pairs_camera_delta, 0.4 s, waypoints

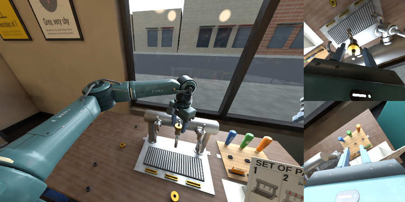R 513 66 335, 31 52 80, 82 29 -50, 31. L 127 120 485, 1 86 52, -52 -44 73, 54. Base. Head 15 30. Camera 607, 0 -86 -51

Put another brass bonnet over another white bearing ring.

R: position x=+0 y=+0 z=+0 | L: position x=+1 y=-12 z=-7 rotation rx=+0.0 ry=+0.0 rz=+0.0 | base forward=+0 left=+0 turn_left=+0.0
